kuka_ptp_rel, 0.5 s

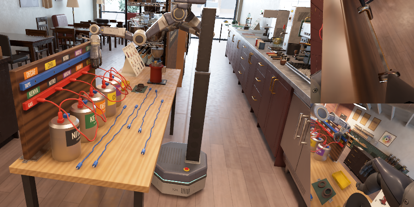R joints -24 -49 69 127 102 -66 -59, 286 -275 398, 37 30 -88, 78 41 47, 27, tips 15 26 124, 21 67 125, 4 68 126, -13 68 122, -27 70 110. L joints 3 60 8 33 -21 -95 99, 628 292 280, 12 -37 -92, 27 -88 39, 7, tips 5 -40 122, 21 -59 126, 3 -66 128, -12 -60 121, -27 -55 110. Torso joints 826. Base. Camera -44 1987 734, 13 -92 -37, -99 -15 4

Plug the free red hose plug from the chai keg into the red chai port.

R: PTP_REL {A1 0.55, A2 -0.14, A3 -0.23, A4 0.27, A5 0.18, A6 -0.07, A7 -0.24}
R: GRIP(26.7)
L: PTP_REL {A1 0.16, A2 4.33, A3 0.06, A4 -8.30, A5 -0.34, A6 2.15, A7 2.96}
L: GRIP(0.0)
L: SET_thumb({thumb_x -0.8, thumb_y 5.3, thumb_z 1.5})
L: SET_index({index_x 0.2, index_y -1.7, index_z 0.6})
L: SET_middle({middle_x 0.3, middle_y -0.9, middle_z 0.0})
L: SET_ring({ring_x 0.0, ring_y -0.7, ring_z 0.9})
L: SET_little({little_x -0.3, little_y 1.1, little_z 0.0})
